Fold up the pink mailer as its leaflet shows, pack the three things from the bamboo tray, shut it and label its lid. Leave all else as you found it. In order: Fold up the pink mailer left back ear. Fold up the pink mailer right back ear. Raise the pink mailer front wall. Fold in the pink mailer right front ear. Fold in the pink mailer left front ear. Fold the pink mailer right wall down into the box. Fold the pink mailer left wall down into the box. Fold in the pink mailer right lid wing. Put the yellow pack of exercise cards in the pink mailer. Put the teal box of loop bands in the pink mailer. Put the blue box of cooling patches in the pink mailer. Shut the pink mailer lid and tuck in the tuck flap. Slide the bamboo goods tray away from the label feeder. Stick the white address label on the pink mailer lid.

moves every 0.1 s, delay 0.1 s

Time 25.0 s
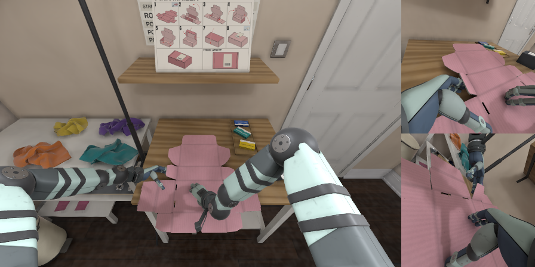C542 R498666327499599513440489579081t512489603i518589604m503591604r489590602e552561306 L461656344576559473481481404081t513511603i517410604m504410605r489410602e399573289 E500542

R501510502489500501500 L503496498512518506500
Rt504506501m500495502 L506496498514520507500
R502510498t504507502 L507496499515521507500i502501500e511495508
L507496500515522507500e513495509
L507498501515522508500i502501500e514496510
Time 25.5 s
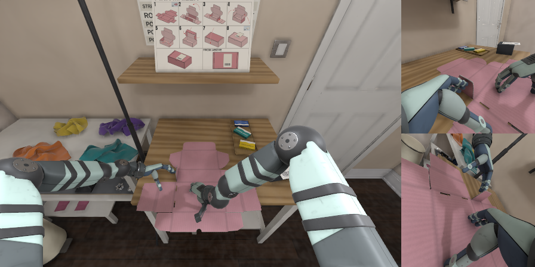C542 R498666327498600503440496580081t512487602i518589604m503589605r489590602e553559306 L463654343557575466449500414081t513510603i518412604m504410605r489410602e404570293 E500542

Rm500496502 L507499502515521508500e517494511
L508500504515521508500e518495511
L508501505515521507500e521497512
L508503505515522507500e522499512
L508505506515522508500e521500511
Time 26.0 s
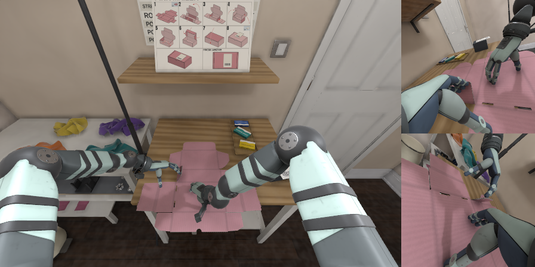C542 R498666327498600503440496580081t512487602i518589604m503589605r489590602e553559306 L465655345535589470422510438081t513510603i519412604m504410605r489410602e412567297 E500542

L510507506515521508500i499500500e523500511
L510509506514521508500
L510511507515521507500i499499500
L509512507515521507500
L508514507515521508500
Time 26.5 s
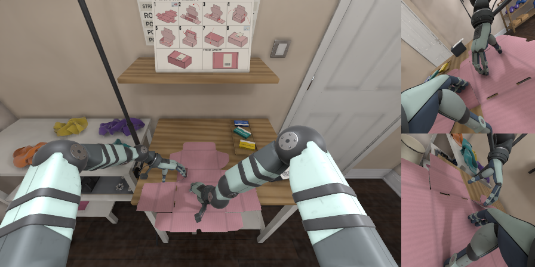C542 R498666327498600503440496580081t513488602i518589604m504590605r489590602e553559305 L469660349514598486403510476081t513511603i518411604m504411605r489410602e424568303 E500542

Rt504506501 L507512507514520507500
L503498506509513505500m500500501
L497482504
Rt503507502 L492472503
L489470502
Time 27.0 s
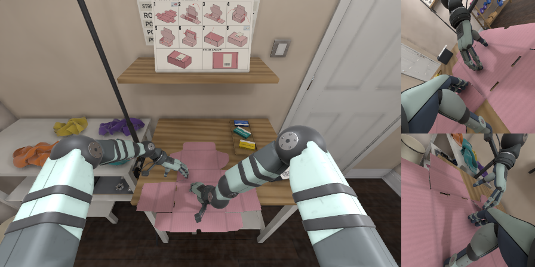C542 R498666327498600503440496580081t513488602i518589604m504590605r489590602e553559305 L469657352503600500400503500081t513511603i518411604m504411606r489410602e431564304 E500542

L488470501
L488472500m500499499
Rm500497501 L492482500
hold
Rt503506501
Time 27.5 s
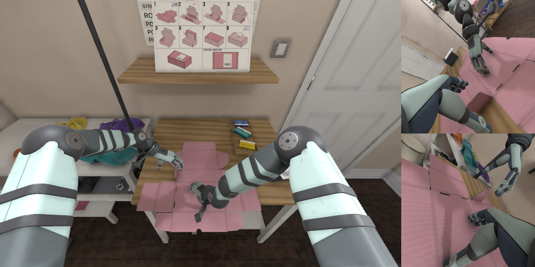C542 R498666327498600503440496580081t513487602i518589604m503589605r489590602e553559306 L465646353503600500400503500081t513511603i518411604m504410605r489410602e428556302 E500542

hold
hold
Rt503507502m499497501
hold
L500501500
hold
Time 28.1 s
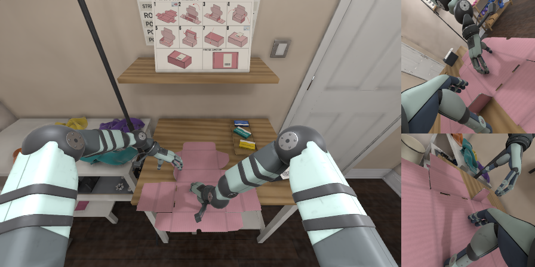C542 R498666327498600503440496580081t512487602i518589604m503590605r489590602e553559305 L465646353503600500400503499081t513511603i518411604m504410605r489410602e428556302 E500542

hold
Rt503507501
hold
Rt503506501
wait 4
Rm500496502
hold
hold
Rt504506501
hold
Rm500496501
hold
hold
Rt503506502
Rt503507502m500495501
hold
hold
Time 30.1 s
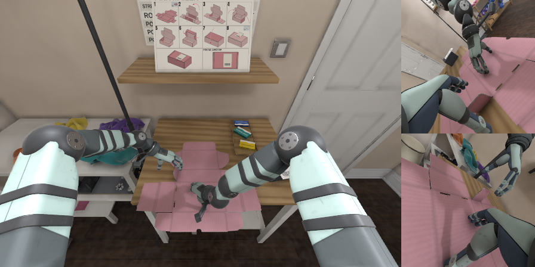C542 R498666327498600503440496580081t513487602i518589604m504590605r489590602e553559305 L465646353503600500400503499081t513511603i518411604m504410605r489410602e428556302 E500542

hold
hold
Rm499496502
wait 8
Rm500496501
R503503498
R507486498
R513473500498502503500t503505501 L505500496500496500500
R522470501494507509500t499499501m500500499 L516499484500487500500
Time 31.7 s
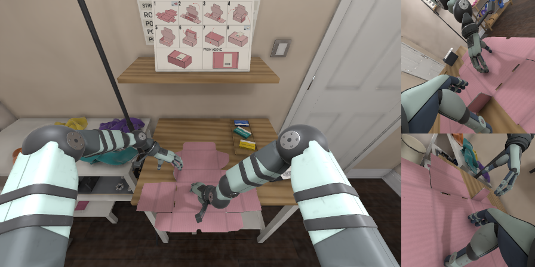C542 R500662326498600502440497580081t515494603i518589604m503587606r489590602e557554303 L465646352503600500400503499081t513511603i518411604m504410605r489410602e429555300 E500542

R531480501490512514500t498496500m500503499 L527498474500480500500
R538488502488514517500t497496500 L531499470500477500500
R540491504488514518500 L532501472500476500500
R540492506487514517500 L531502473500476500500
R539493506487514517500 L531501474500476500500
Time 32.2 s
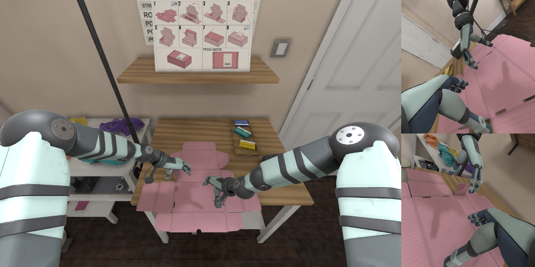C542 R515654327471595487459500591081t513489603i518589604m503589605r489590602e585554296 L478647340503600501407504462081t513511603i518411604m504410605r489410602e434542296 E500542

R540493505487514517500 L531501473500476501500
R540493506487514517500e544515473 L532501474501476501500e528491498
R539493508487514517500 L532502476501476500500e535494499
R537495513487514517500 L529507479500478500500e540500500
R533498520487514517500 L523517484500484500500
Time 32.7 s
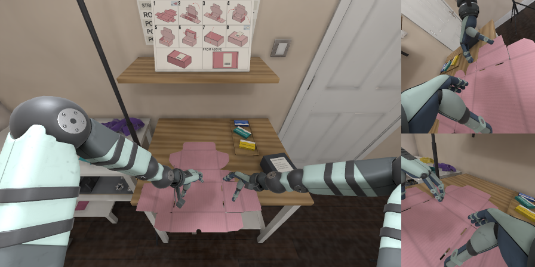C542 R535650331439576478482514597081t513490603i518589604m503589605r489590602e606560283 L495648328502600502432503427081t513511603i518411604m504410605r489410602e450537295 E500542

R530501525487514517500 L515528489500490500500
R527503530487515517500 L506537496
R522508529489513515500 L501538499
R514518522493508509500 L499531499
R506521513497503504500 L499520499
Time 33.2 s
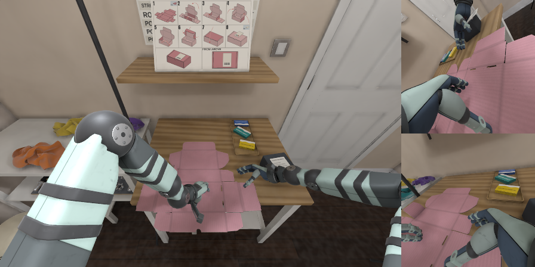C542 R547650344417552481498532595081t512490603i518589604m503589605r489590602e609570281 L501662324502600502441503419081t513511603i518411604m504410605r489410602e458549300 E500542

R501513505 L499509499
L498506498500499500500m500500501
hold
Lt501498501
Lt502497501
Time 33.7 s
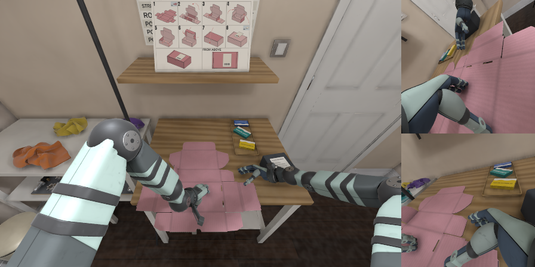C542 R549656348414548482499534594081t512490603i518589604m503589605r489590602e607576285 L501666325502600504442504419081t512512602i518411604m504411605r489410602e459553302 E500542

hold
R499500501 Lt502496501m499500501
hold
Lt502496502
hold
Lt503496502
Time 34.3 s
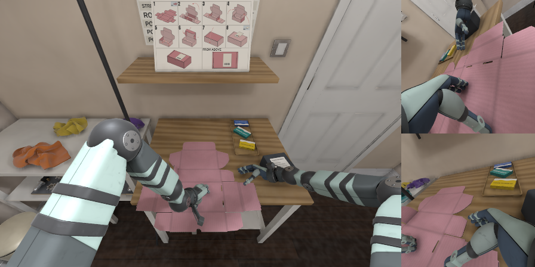C542 R549656348414548482499534594081t512490603i518589604m503589605r489590602e607576285 L501666325502600504442505419081t512512602i518411604m504411605r489410602e459553302 E500542

Lm499500501
R498500500 L498506497505500500500t503495501
L498506496512500500500
L498506495516500501500t503494502m499499501
R499500500 L498506495517500501500
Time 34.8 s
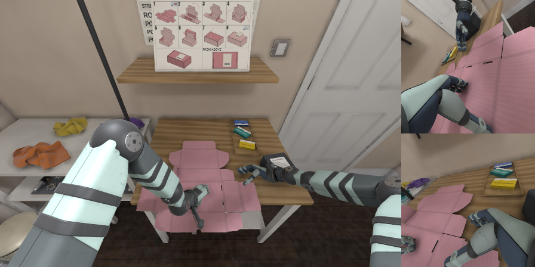C542 R549656349414548482499534594081t512490603i518589604m503589605r489590602e607576285 L501666325502599512442511419081t512512602i518411604m504411605r489410602e460554302 E500542

R499501500 L499506496517500500500t503494502e507525505
R497501500 L499507496517500499500m499500500e497529508
R489500500 L498506498512500499500e497524506
R478500500 L498506500t504494502e502513502
R472501500 Lm500502500
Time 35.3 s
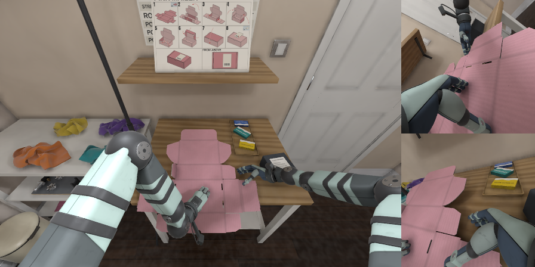C542 R547657349414548482499534594081t512490603i518589604m503589605r489590602e606577286 L501666323502592539442533426081t512510603i518411604m503409605r489410602e462563305 E500542

R471500500 Lt504495502
R480499499503496498500 L499506503495500500500t505495502
R491498497507490496500 L499506504488500500500m500503501
R498497496510486495500 L499507505483500500500
R499497496510485495500 L499508504481500500500t505495502
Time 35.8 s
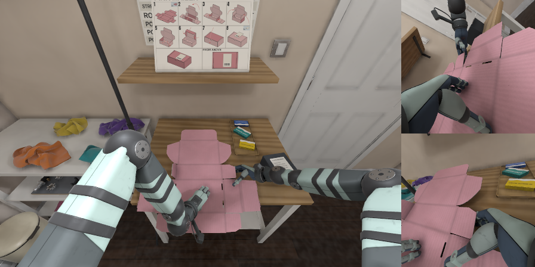C542 R537657348418553477492528596081t512490603i517589604m503589605r489590602e601575291 L501666324502595530441526423081t512510603i518411604m503409604r489410602e460559304 E500542

R499497496510486495500 L498509504481500500500m501503502
R499496497511486495500 L498510503482500500500
R497496498512483495500 L498510502487500500500m501503502
R494496498514480494500 L498511499
R493496499515479493500i502499500
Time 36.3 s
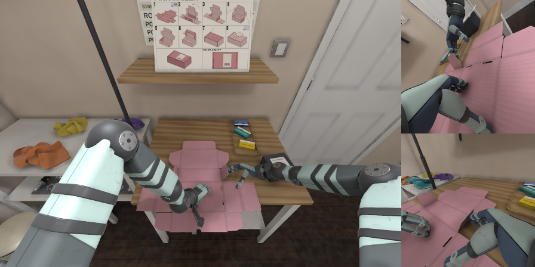C542 R537655346431565468466511593081t512490603i517590604m503589605r489590602e598573293 L501666326502600504442505419081t513513602i518411604m504411605r489410602e456554303 E500542

R492497500515479492500 Lt504492503
R493498501515479492500 Lt504491503
R493499502515479492500 Lm500501502
R493500504515478493500 Lt504490503
R492501505515478493500 Lm499500501
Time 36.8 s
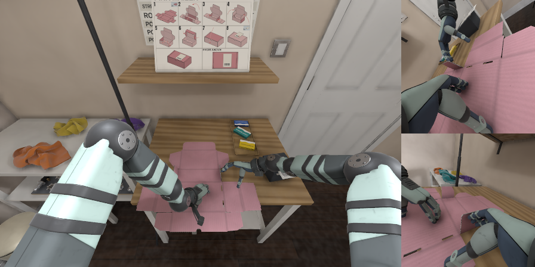C542 R535655346452581466437495577081t512490603i518588604m503589605r489590602e592570297 L501666326503600504442505419081t513513602i518411604m504411605r489410602e456554303 E500542

R491503505515479492500 Lt504490503
R491504506515479492500
R490507506514479492500 Lt504489503
R490509506514479493500
R490511506515479493500i500499500
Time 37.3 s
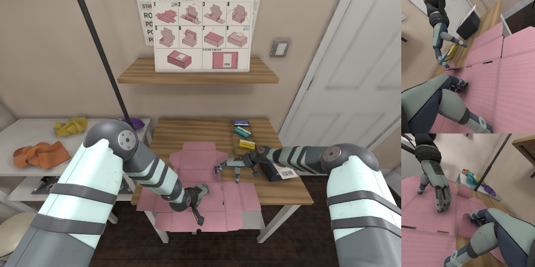C542 R531657349476594475411489544081t512490603i518588604m503589605r489590602e581569302 L501666325502600504442505419081t513512603i518411604m503411605r489410602e456554303 E500542

R491512507515479493500i499500500 Lt504488503
R491514507515479492500i499501500m500501500
R492514507515479492500
R496502507511485495500
R502485506 Lt504487503
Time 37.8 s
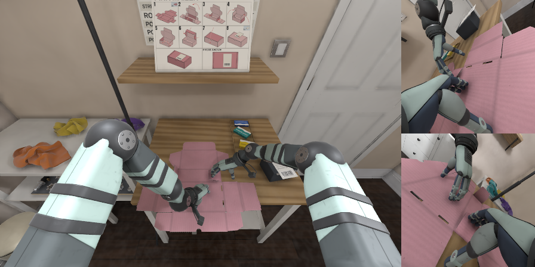C542 R527663353494600496400495505081t512490603i518589604m503589605r489590602e568572306 L501666325502600504442504419081t513512603i518411604m503410605r489410602e457554303 E500542

R508473504m500501500
R510470502
R511470501 Lt503487504
R512471501 Lt503486504
R509480500
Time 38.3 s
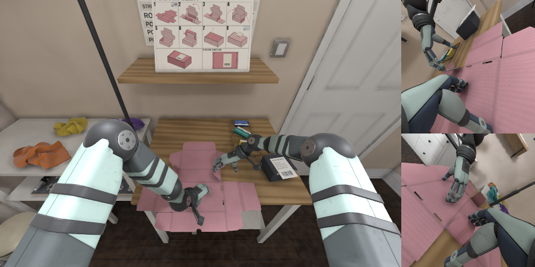C542 R532650355496600500400496499081t512490603i518589604m503590605r489590602e571561304 L501666325502600504441504419081t513512603i518411604m503410605r489410602e457554303 E500542

hold
R500499500
hold
hold
hold
